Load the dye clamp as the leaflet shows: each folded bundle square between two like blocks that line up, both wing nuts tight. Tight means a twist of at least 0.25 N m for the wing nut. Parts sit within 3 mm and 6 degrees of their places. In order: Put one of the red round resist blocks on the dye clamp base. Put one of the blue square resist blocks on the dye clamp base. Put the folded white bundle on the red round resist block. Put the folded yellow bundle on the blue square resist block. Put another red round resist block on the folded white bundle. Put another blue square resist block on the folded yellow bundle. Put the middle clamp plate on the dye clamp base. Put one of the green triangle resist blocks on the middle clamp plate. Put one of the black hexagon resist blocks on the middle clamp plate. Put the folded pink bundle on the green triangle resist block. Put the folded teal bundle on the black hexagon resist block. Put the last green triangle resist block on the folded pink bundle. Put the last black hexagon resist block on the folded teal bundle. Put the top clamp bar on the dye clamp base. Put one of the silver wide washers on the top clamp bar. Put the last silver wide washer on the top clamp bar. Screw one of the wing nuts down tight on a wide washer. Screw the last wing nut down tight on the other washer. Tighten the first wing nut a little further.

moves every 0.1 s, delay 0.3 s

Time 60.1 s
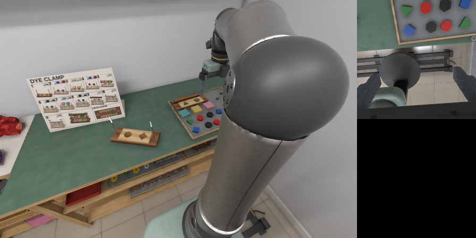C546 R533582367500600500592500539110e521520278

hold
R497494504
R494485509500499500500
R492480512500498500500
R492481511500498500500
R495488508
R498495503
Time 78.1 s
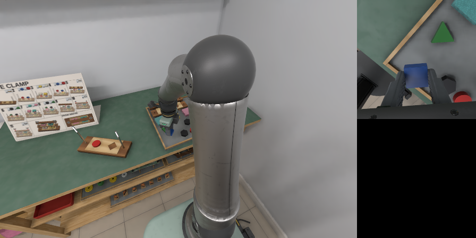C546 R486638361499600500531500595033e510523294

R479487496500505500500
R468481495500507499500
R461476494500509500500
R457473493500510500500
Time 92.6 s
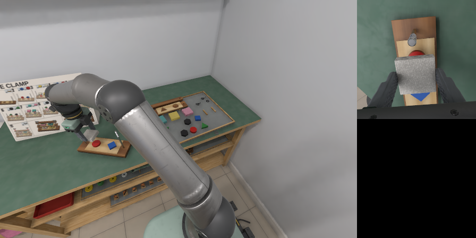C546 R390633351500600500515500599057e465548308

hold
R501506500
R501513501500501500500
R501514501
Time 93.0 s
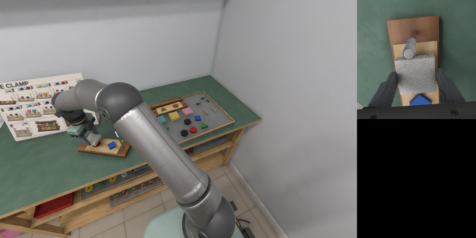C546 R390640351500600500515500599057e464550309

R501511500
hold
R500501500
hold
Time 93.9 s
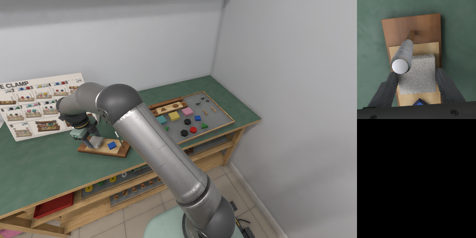C546 R390645352500600500516500599057e463551310

R500494500
R500483500
R500470500
R500460500
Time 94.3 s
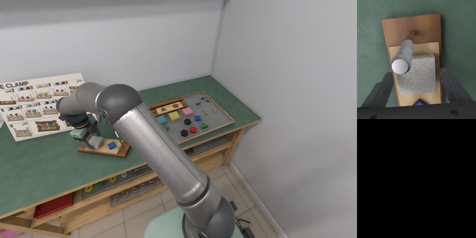C546 R390645352500600500516500599070e463551310

R501453501
R504451502499501500500
R514457507499504500500
R528468514500508500500
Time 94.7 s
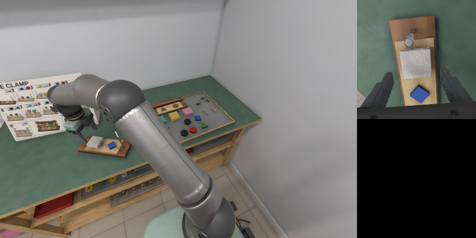C546 R390633352500600500516500599070e466548308

R538481519500511500500
R543493521500513499500
R545499523500513499500
R546500523500513500500
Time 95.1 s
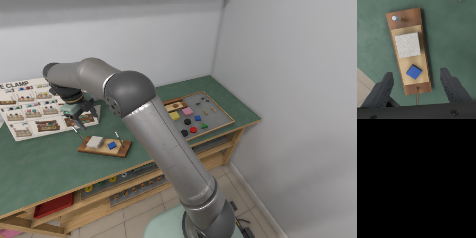C546 R397614355499600500522500597070e472542306

R546502523500513500500
R545504523500513500500
R546505523500513500500
R546506523500513500500
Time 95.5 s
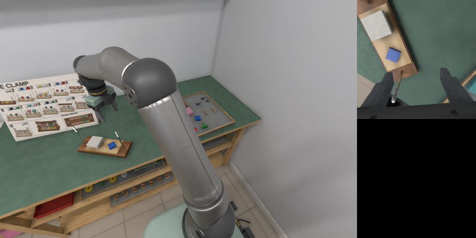C546 R420612366500600500544500590070e483535305

R545508523500513499500
R544510522500513499500
R544511522500513500500
R544512522500513500500
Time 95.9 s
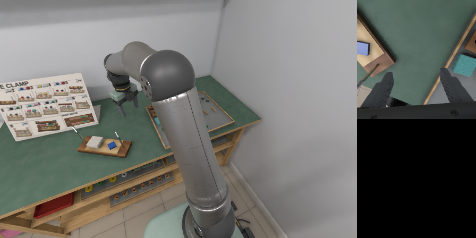C546 R440615376499600500561500579070e491532306

R544513522500513500500
R544514522500513500500
R544513522500513500500
R544512522500512500500
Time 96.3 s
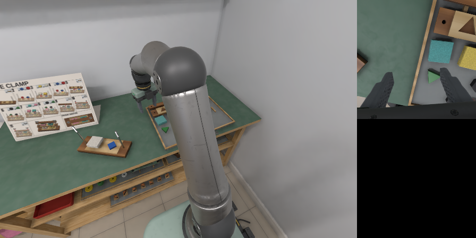C546 R458619385500600500574500567070e497532308

R543512521500512500500
R540513520500512499500
R530514516500509499500
R517516509500505500500
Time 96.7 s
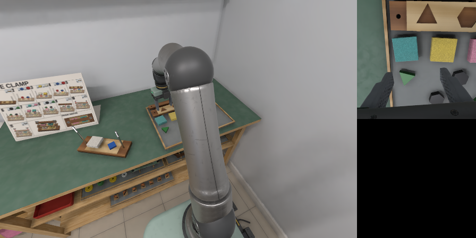C546 R480626395499600500587501549070e501533314

R508513504
hold
R500501500
hold
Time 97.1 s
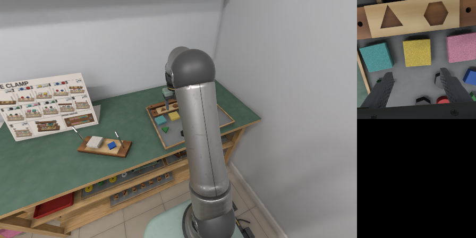C546 R491633401500600499592501539070e504537319

hold
R498511503500500500505
R497524505
R497534506
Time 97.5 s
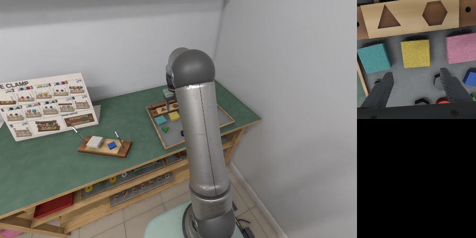C546 R491633401500600500592500539070e504537320

R498537506501500500497
R498532504
R499522501
R500511500
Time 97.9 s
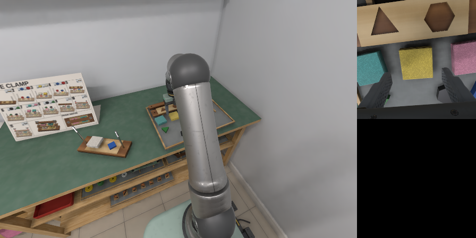C546 R490645403500600500592500539074e503541325

R500504500
hold
hold
R500500500500500500480
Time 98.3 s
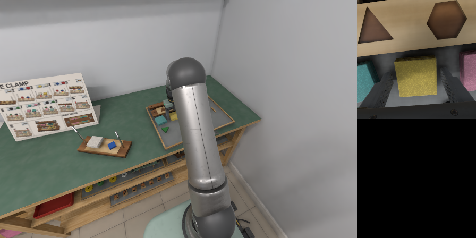C546 R490653404500600500592500539072e502545329

hold
hold
hold
R500495500
R500487500500500500492
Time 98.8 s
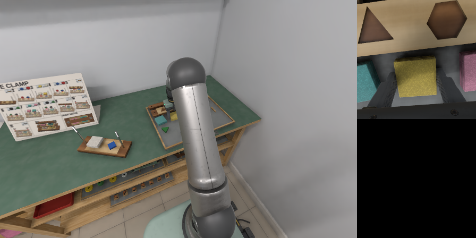C546 R490653404500600500592500539057e502545329

R500478500
R500472500
R500472500
R500479500
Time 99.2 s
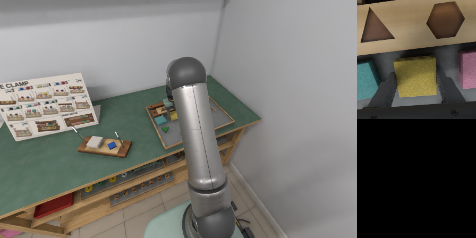C546 R490650404500600500592500539057e502544328

R500488500
hold
R500499500
hold
